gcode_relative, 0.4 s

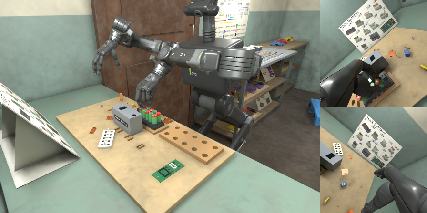R 488 -269 211, 0 0 -100, 100 0 0, 96, tips 15 -12 123, 21 106 124, 4 106 125, -13 107 122, -28 104 102. L 461 -23 103, 2 -4 -100, -99 14 -2, 20, tips 15 -29 125, 23 -65 126, 6 -65 125, -10 -41 63, -21 -40 56. Base. Camera 952 608 468, -61 -67 -43, -74 68 -1

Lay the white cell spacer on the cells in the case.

T2 G91 G1 X57.6 Y5.1 Z20.8 A0.6 B0.2 C-8.3 S57.9
T2 M100 (thumb) -0.1 17.4 0.0
T2 M100 (index) 0.1 -17.7 0.0
T2 M100 (middle) 0.0 -17.6 0.0
T2 M100 (ring) 0.1 0.7 1.6
T2 M100 (little) -0.4 0.7 1.5
